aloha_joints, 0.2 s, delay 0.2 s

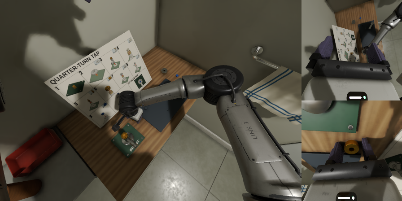R joints 89 6 -107 98 -94 73 -57, 432 69 14, 0 0 -100, 51 86 0, 52. L joints 98 26 -40 93 -95 100 -4, 530 104 518, 48 -54 -70, -87 -42 -27, 94. Torso joints 263. Base. Head -4 62. Camera 225 -5 574, 47 -4 -88, -8 -100 0
[1.718, 0.450, -0.700, 1.615, -1.664, 1.739, -0.066, 1.00, 1.552, 0.100, -1.875, 1.707, -1.635, 1.270, -0.991, 0.55, 0.263, 0.000, 0.000, 0.000, -0.077, 1.075]

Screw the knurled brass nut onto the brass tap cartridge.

[1.718, 0.450, -0.700, 1.615, -1.664, 1.739, -0.066, 1.00, 1.551, 0.100, -1.873, 1.703, -1.628, 1.271, -0.998, 0.13, 0.263, 0.000, 0.000, 0.000, -0.074, 1.073]
